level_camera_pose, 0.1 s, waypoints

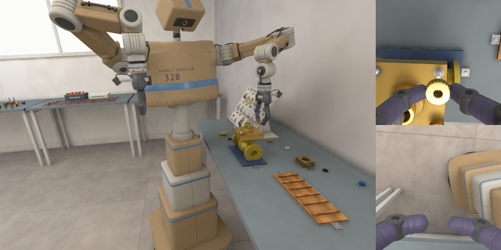R -169 188 663, 0 100 0, -14 0 99, 18, tips 0 -18 131, 0 17 131. L 335 306 854, 0 100 0, 18 0 -98, 19, tips 0 18 145, 0 -18 145. Base. Camera 504, -2 34 94, 100 5 0
R458547416500600500486500599018t500500500i500500500 L584576463500600500518500402019t500500500i500500500 B500500500

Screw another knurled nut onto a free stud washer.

Rt500499500 L584581463500600501517501402005t500477489i500535481 B500500499
